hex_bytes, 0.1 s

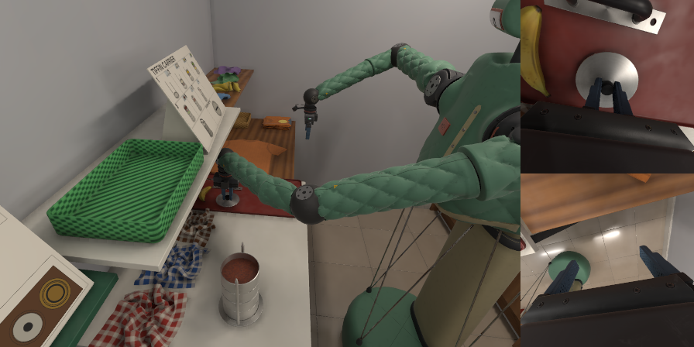R 284 668 1474, 0 100 0, 12 0 99, 110. L -135 799 1032, 0 100 0, 99 0 -12, 21. Base. Camera 827, 1 54 84, 100 -2 0

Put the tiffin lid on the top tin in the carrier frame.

8008008008008008000007D783A788800800800FFF800800800
